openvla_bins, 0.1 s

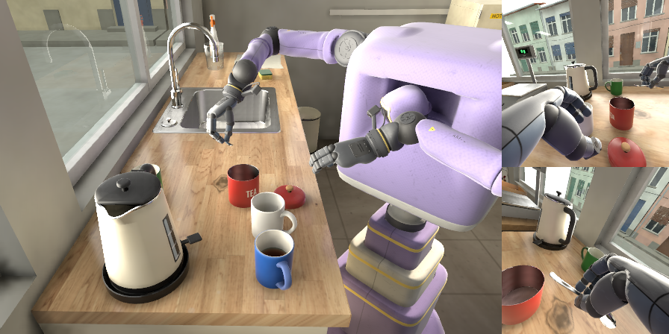R -80 -83 961, 10 96 25, -90 20 -39, 3, tips 17 29 106, 26 48 106, 7 48 106. L 173 -6 799, -45 45 77, 82 -13 56, 36, tips 17 -14 106, 26 -66 106, 7 -66 106. Camera 579, -1 -85 -53

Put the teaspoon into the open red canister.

131 125 118 116 136 127 0 128 128 128 128 128 128 128 128 128 128 128 128 128 128 128 112 128 128 128 128 128 128 128 128 128
